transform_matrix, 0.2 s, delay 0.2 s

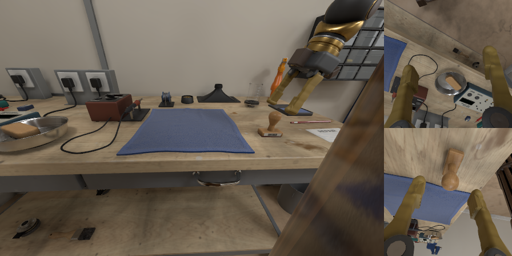R 198 -487 99, 26 24 -94, -68 73 -1, 68. L 429 42 237, 0 0 -100, 0 100 0, 100. Camera 151 -68 193, 60 -66 -45, -74 -67 1
right matrix: -0.683 -0.682 0.261 0.198 -0.640 0.731 0.237 -0.487 -0.353 -0.005 -0.936 0.099; gripper: 0.068
left matrix: -1.000 0.001 -0.001 0.429 0.001 1.000 0.004 0.042 0.001 0.004 -1.000 0.237; gripper: 0.100

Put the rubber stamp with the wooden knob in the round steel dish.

right matrix: -0.688 -0.676 0.264 0.208 -0.634 0.737 0.235 -0.477 -0.353 -0.006 -0.935 0.057
left matrix: -1.000 0.001 0.000 0.429 0.001 1.000 0.004 0.041 0.000 0.004 -1.000 0.237
